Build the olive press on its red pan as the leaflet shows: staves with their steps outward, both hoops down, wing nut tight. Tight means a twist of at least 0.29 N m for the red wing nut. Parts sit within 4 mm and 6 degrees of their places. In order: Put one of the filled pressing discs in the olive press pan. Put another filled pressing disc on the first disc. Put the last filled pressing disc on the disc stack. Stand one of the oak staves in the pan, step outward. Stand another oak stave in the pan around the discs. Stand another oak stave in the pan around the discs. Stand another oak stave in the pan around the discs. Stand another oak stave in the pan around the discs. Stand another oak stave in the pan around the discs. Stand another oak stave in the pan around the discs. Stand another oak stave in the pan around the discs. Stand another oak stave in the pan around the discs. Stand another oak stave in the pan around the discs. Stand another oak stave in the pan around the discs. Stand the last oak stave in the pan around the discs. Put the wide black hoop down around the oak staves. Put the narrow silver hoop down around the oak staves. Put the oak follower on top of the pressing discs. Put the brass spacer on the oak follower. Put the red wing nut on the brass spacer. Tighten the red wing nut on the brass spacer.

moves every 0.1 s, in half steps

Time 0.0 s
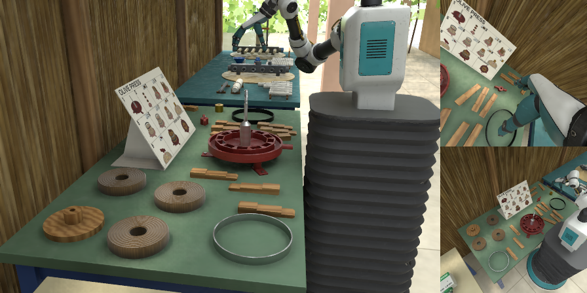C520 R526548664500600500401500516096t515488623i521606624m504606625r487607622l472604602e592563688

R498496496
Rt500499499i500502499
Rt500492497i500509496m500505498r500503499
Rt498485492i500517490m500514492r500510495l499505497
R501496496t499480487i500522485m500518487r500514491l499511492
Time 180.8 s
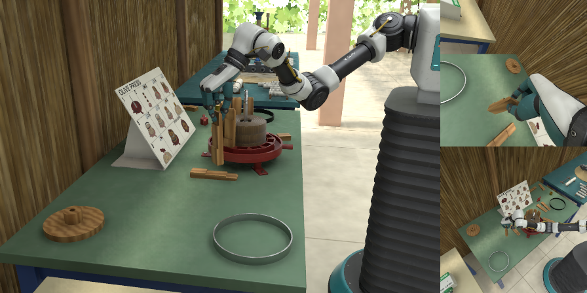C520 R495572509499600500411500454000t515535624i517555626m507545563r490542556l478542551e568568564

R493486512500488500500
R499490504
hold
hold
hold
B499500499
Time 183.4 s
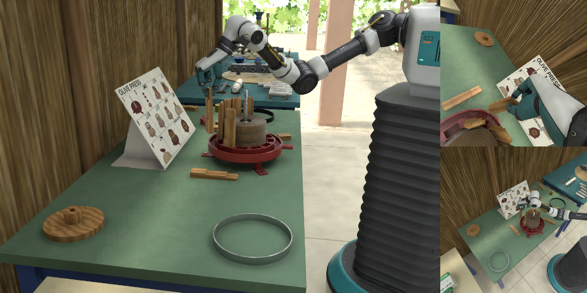C520 R488571571500600500405500470000t516535624i517555626m507545563r490543556l478542551e570567611

hold
hold
hold
R509500502499494504500
R518504507499488507500
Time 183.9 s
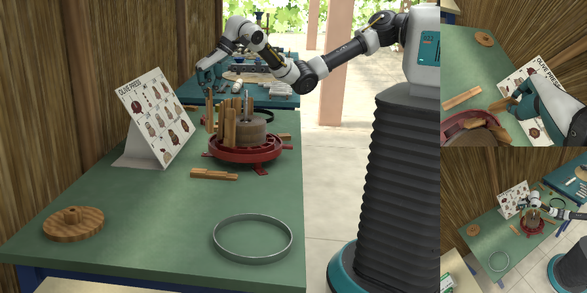C520 R488571571499600500405499469000t516535624i517555626m507545563r490543556l478542551e571567612

R528518513
R537528515
R539530512
R535522511
R529512509
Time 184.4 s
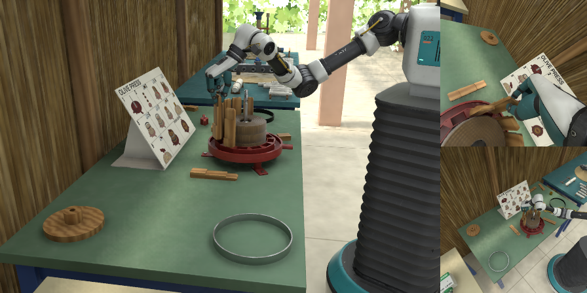C520 R496578575496600500406496465000t516535624i517555626m507545563r490543556l478542551e574573625

R522506508500498500500
R515502504
hold
hold
hold
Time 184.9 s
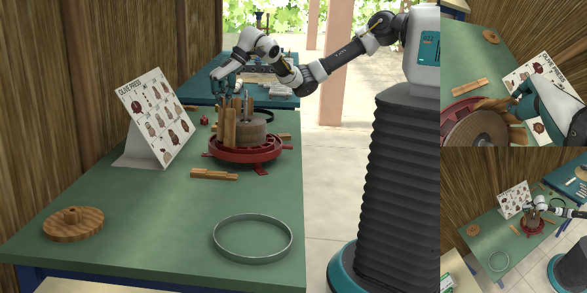C520 R499580576496600500407496464000t516535624i517555626m507545563r490543556l478542551e575574630

hold
hold
hold
hold
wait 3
R504498501
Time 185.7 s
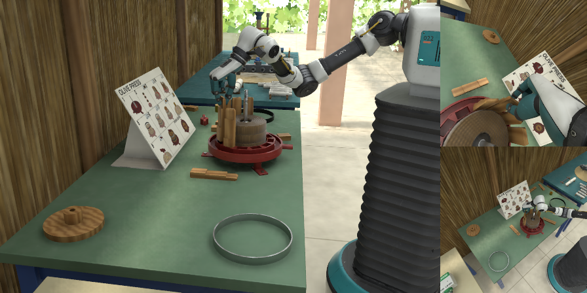C520 R499580576496600500407497464000t516535624i517555626m507545563r490543556l478542551e575574630

R504502501
R504506501
R504506501
R504506501
R503506500t501511497
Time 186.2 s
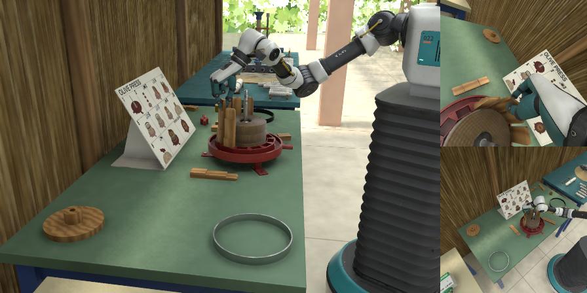C520 R499582576496600500407496464000t516535624i517555626m507545563r490543556l478542551e576575631

R503508500
R503508500
R503506500
R503506500
R503506500
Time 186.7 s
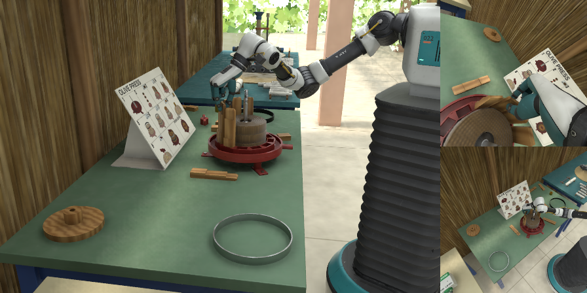C520 R499585576496600500407497464000t516535624i517555626m507545563r490543556l478542551e577576631

R503506500
R503506500
R504506501
R504502501
R503498500
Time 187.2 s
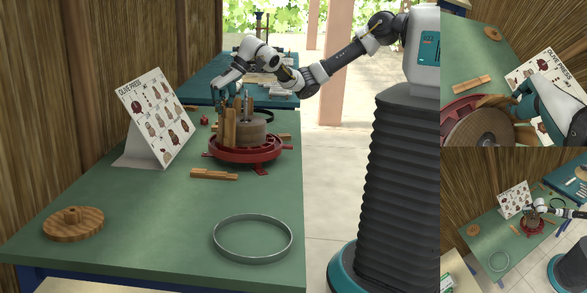C520 R499587576496600500407497464000t516535624i517555626m507545563r490543556l478542551e578577632

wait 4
Rt501509497i501490496
Rt500503499i500496499
Rt500499500i500501500
Rt500497500i500503500
Rt500495500i500505500
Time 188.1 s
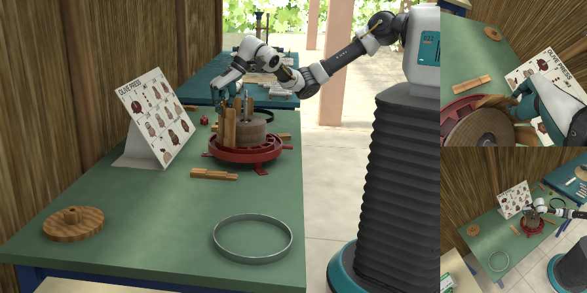C520 R499587576496600500407497464003t516533624i516557626m507545563r490543556l478542551e578577632

Rt500493500i499509500m500499504r500500503l500500502
Rt500497500i499507500r500498506l501498505
Ri499504500m500498505r500499503l500499503
Rm500500506r500497504l501498505
R503482500r500498504
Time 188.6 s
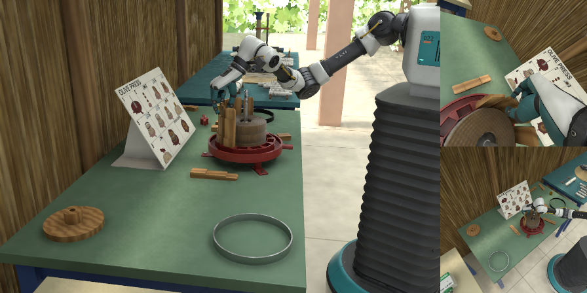C520 R499587576496600500407497464010t516529624i515565626m507543571r490540562l478540557e578577632

R503466500t500496500i500504500m499501504r500499505
R503446500t499490500i500510500r500500502l500500502
R503432500m500500502r500501501
R503426500m500500501
R504432501
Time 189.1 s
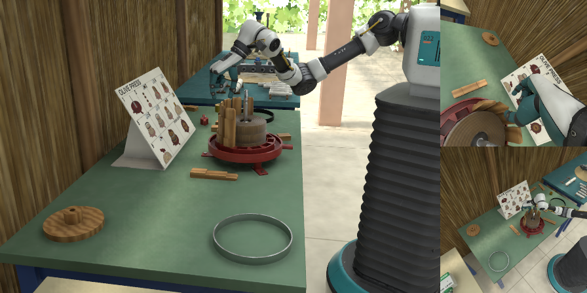C520 R499573576496600500407496464025t515519624i515575626m506544574r490540566l478539559e574572629

R504448501
R502464501
R503482500
R503492500
hold
hold
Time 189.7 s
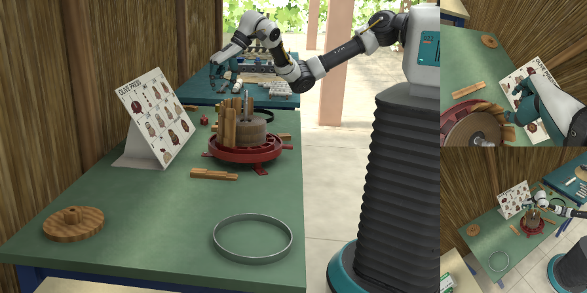C520 R499567576496600500407497464025t515519624i515575626m506544574r490540566l478539559e572569626

B498499499
B490497493
B478494486
B467491479
B457488473
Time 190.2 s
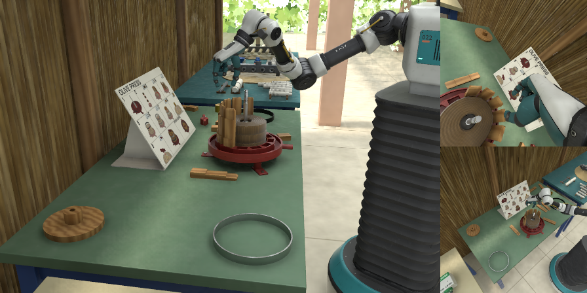C520 R503567594496600500405497469025t515519624i515575626m506544574r490540566l478539559e576569639

B450487469
B447486467
B448486466
B451487468
B456489472
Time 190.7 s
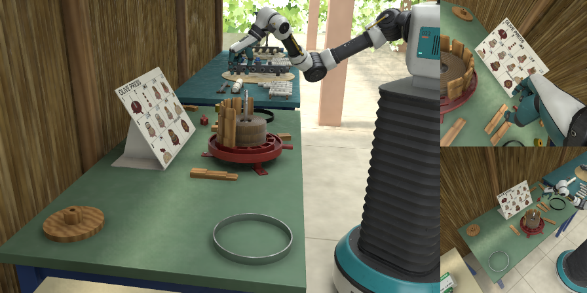C520 R517567642496600500402496480025t515519624i515575626m506544574r490540566l478539559e595569676

B465491477
B476493484
B488497492
hold
hold
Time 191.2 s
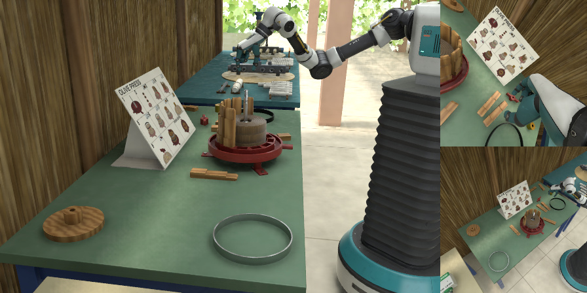C520 R523567657496600500401496484025t515519624i515575626m506544574r490540566l478539559e604570690

hold
hold
hold
hold
hold
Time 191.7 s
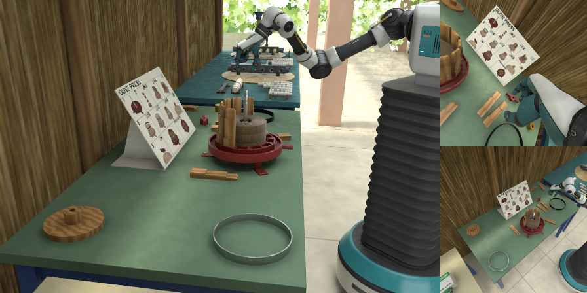C520 R523567657496600500401496484025t515519624i515575626m506544574r490540566l478539559e604569691

hold
R505504494500492500500
R510514488500480500500
R517528480500466500500
R520538473500456500500
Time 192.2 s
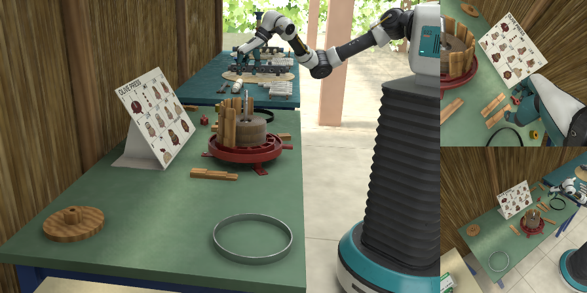C520 R524572654496600500405497468025t515519624i515575626m506544574r490540566l478539559e605570694

R521546465498446499500
R523554460500440497500
R525558458500436497500
R526556459498436499500
R525554461500438500500
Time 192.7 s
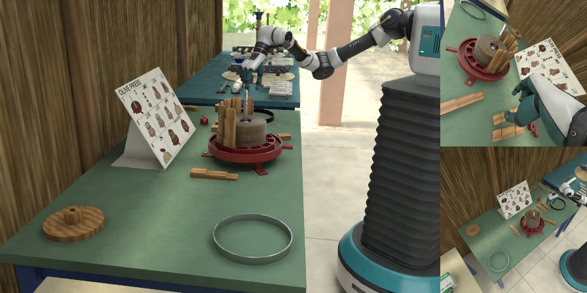C520 R530586644498600499435498424025t515519624i515575626m506544574r490540566l478539559e608572698

R525552461500440500500
R524550462500444500500
R524550462501444498500
R522548464501444498500
R522546464500444500500
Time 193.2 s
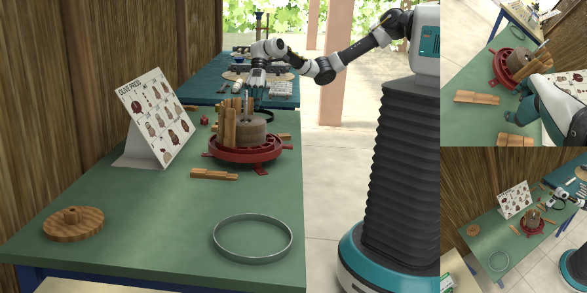C520 R535600634500600500479500402025t515519624i515575626m506544574r490540566l478539559e608576689

R521544465500448500500
R521542468500452500500
R518532476501462498500
R513520485502472501500
R508508491502484501500
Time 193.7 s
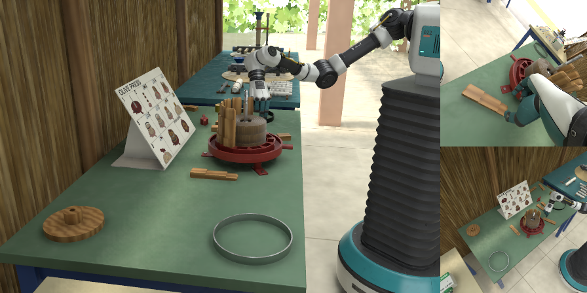C520 R538609628500600500513500401025t515519624i515575626m506544574r490540566l478539559e606577676

R505502497
R503498500500498500500
hold
hold
R504516498
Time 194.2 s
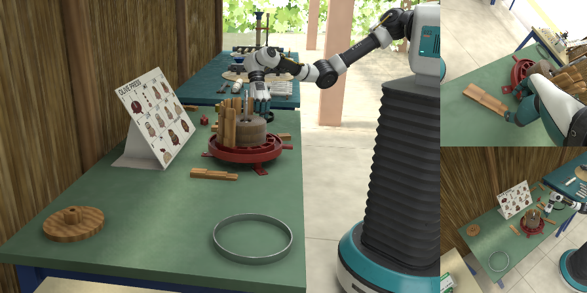C520 R539610628500600500515500401025t515519624i515575626m506544574r490540566l478539559e606577675

R506536499
R507556501
R504562501
R506558502500498500500
R504546501
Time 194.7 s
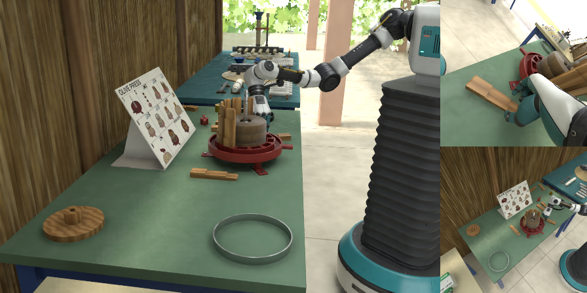C520 R539624628500600500516500401025t515519624i515575626m506544574r490540566l478539559e608580674

R503534500
R504526498
R503512500
hold
hold
Rt501506500i500494500
